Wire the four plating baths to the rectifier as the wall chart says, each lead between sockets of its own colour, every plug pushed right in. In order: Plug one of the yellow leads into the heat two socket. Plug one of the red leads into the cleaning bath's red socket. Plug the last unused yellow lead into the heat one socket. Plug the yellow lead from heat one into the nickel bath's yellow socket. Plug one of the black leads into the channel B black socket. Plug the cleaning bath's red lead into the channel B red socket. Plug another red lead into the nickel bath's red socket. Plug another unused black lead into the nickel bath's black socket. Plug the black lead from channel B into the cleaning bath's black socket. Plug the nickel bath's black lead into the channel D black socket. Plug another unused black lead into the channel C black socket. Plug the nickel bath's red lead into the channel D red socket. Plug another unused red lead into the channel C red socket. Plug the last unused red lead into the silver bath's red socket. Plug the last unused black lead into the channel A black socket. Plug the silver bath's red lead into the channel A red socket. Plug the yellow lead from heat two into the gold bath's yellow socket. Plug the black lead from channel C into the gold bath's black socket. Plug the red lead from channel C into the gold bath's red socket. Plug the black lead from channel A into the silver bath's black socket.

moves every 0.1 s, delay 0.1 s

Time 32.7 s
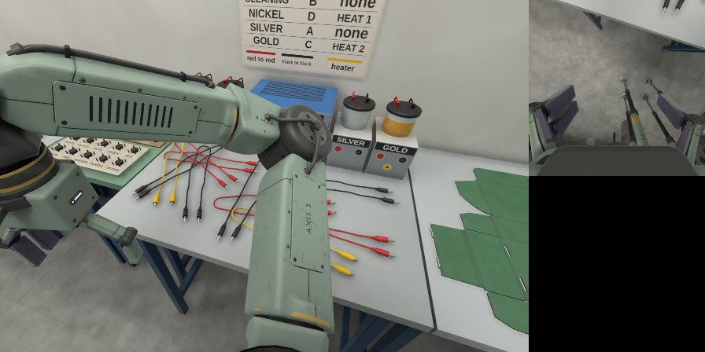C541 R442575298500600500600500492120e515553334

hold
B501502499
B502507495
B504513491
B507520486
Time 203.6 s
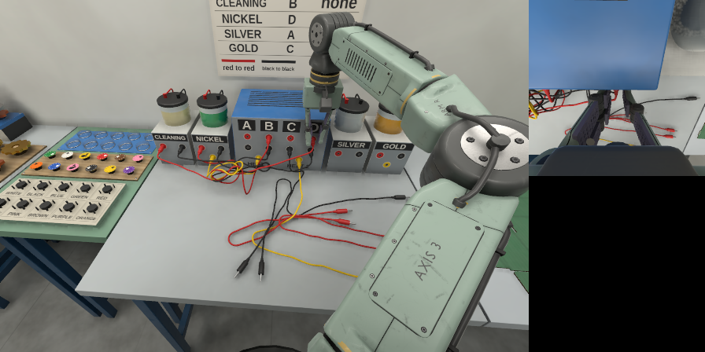C541 R537584391501600502600500491019e564542305

R513493456500519500500e527494462
R524506454500520501500e534508458
R532514455499520501500
R535513456499521501500
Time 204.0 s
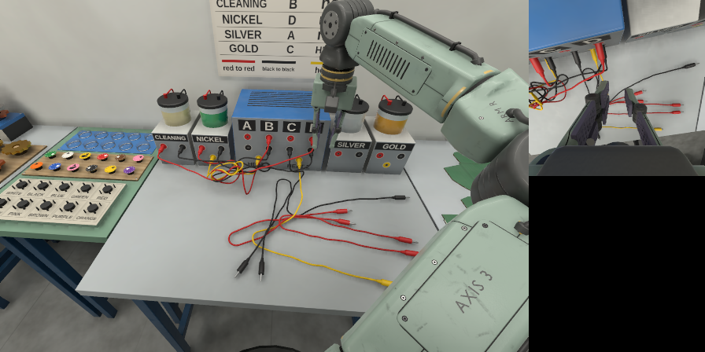C541 R542580375501600503595500468029e573539291

R534512456499521500500
R532511459499523500500
R521507473500535501500
R509503489500549502500e504500487
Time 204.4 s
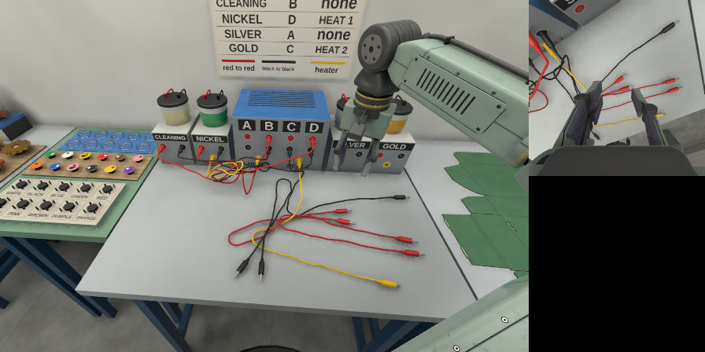C541 R555585357502600503581500442048e582541272

R501501499500556502500e499498499
R502502498500555501500e501503500
R513506483500543500500
R525513468499530500500
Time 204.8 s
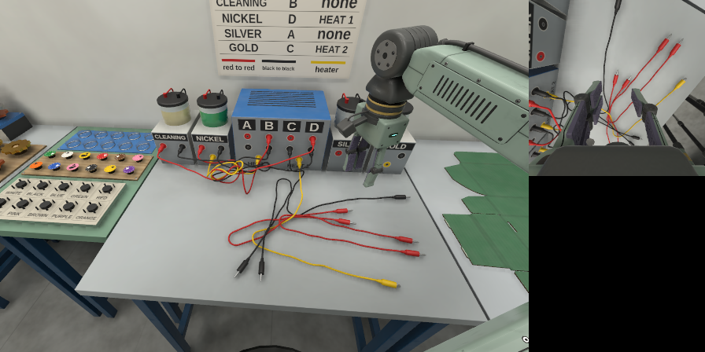C541 R558585354502600502521502402048e583540268

R531524462499522500500
R528532466499519500500
R523535475499516500500
R517530485499513500500e504509483
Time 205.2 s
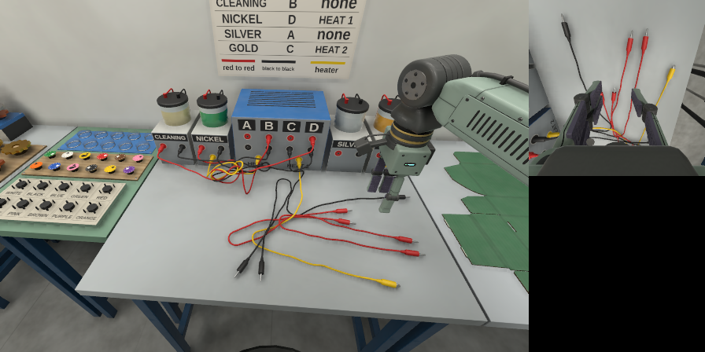C541 R568594341502600501484501401048e587544253

R512522492499507500500
R508513496
R505507499
hold
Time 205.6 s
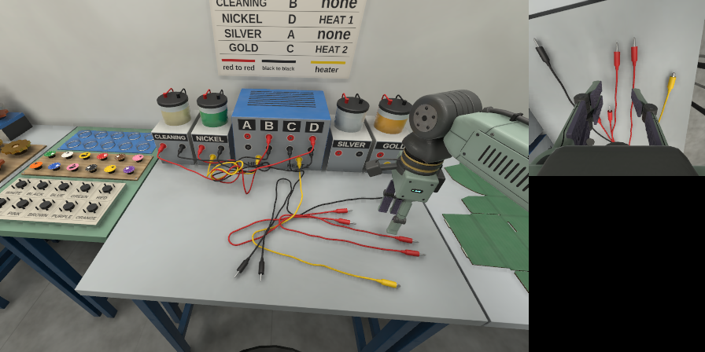C541 R574604336502600499473500404048e589548248

hold
hold
R500500500500500500470
hold
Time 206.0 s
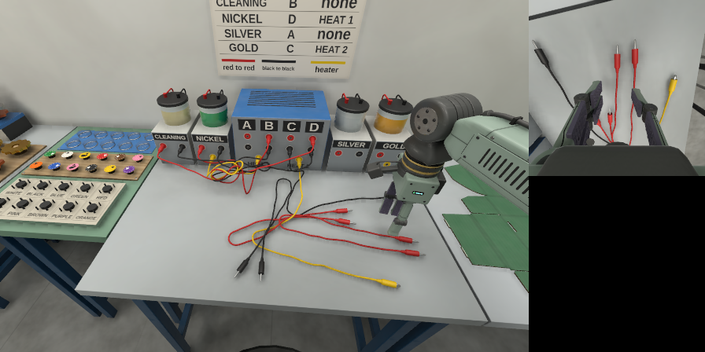C541 R574605336502600499473500404048e589548248

hold
hold
hold
hold
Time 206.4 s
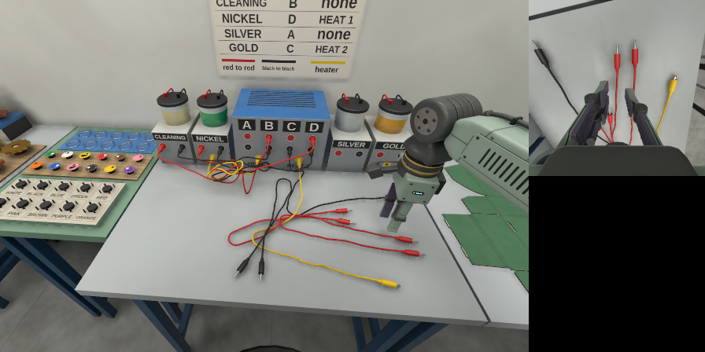C541 R574605336502600499473500404022e589548248

R501501500
R505507498
R511514497
R514517497
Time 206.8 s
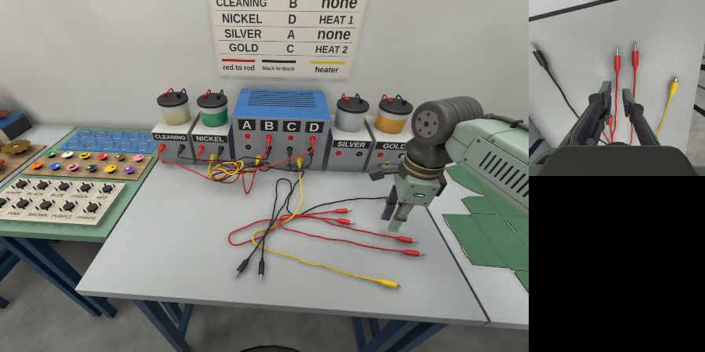C541 R576607336502600499473500404018e589549247

R514518497
R512518497
R511518497e502507495
R507515498
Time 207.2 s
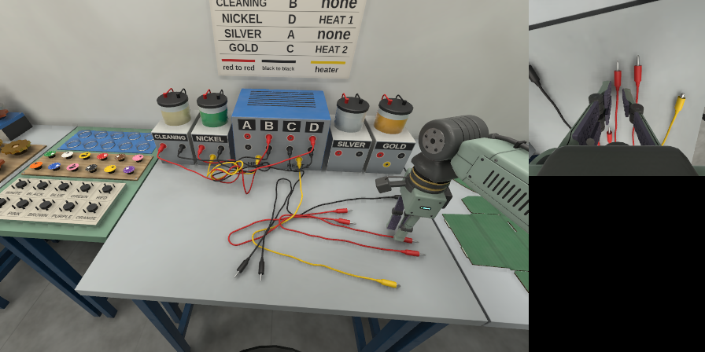C541 R581614334502600499473500404018e590554245

R503509499
R500504500
hold
hold
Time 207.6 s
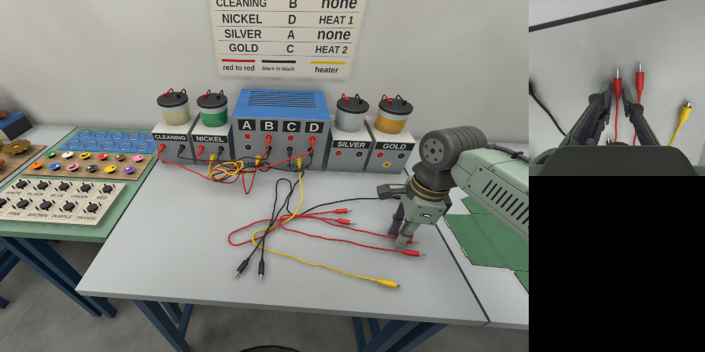C541 R582618334502600499473500404018e591555245

R500500500500500500482
hold
hold
hold
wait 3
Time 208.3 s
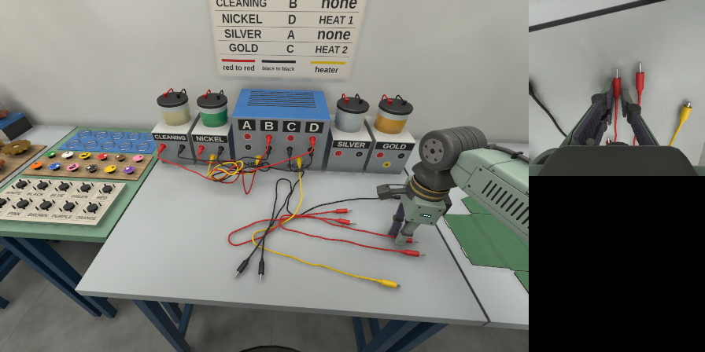C541 R582618334502600499473500404012e591555245

hold
hold
hold
hold
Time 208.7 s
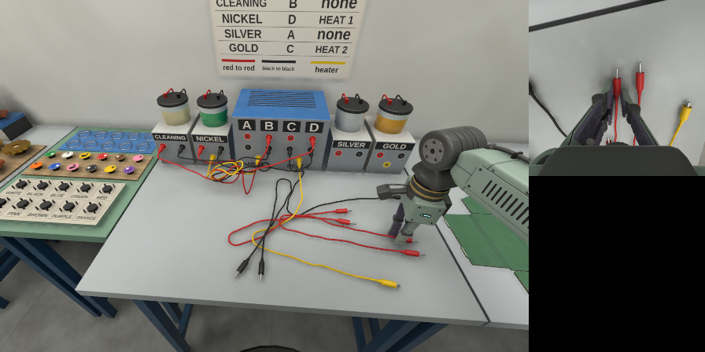C541 R582618334502600499473500404011e591555245

hold
R495486502
R489472504500499500500
R480463510500493500500e495481513
R471462517500487500500e494481521
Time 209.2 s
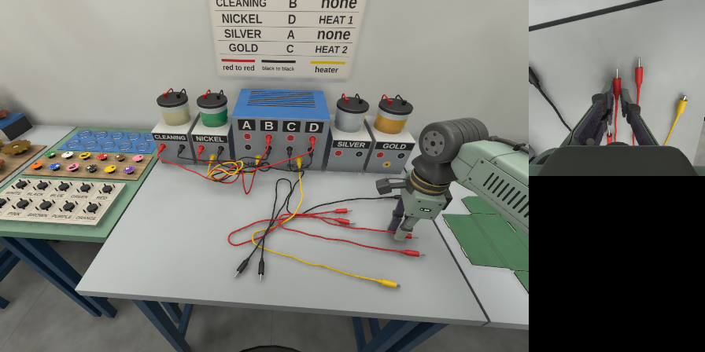C541 R580612335502600499473500404011e590553245

R463466523500483500500e493483530
R458471526500482500500e492486535
R459474526500483500500
R462475525500481500500
